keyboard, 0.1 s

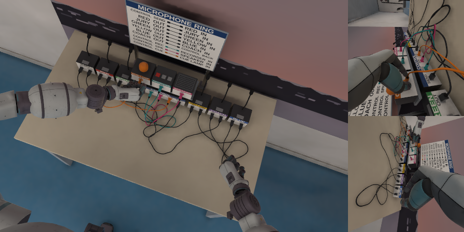R 361 1263 235, 54 70 46, -65 0 76, 11, tips 21 35 153, 23 80 155, 9 54 92. L -81 1334 637, 31 54 78, -95 11 30, 9, tips 21 -37 154, 23 -79 155, 8 -54 92. Base. Camera 1477, 7 94 34, 100 -7 0

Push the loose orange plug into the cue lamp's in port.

R> x1 L> x9 thumb -1 -1 0
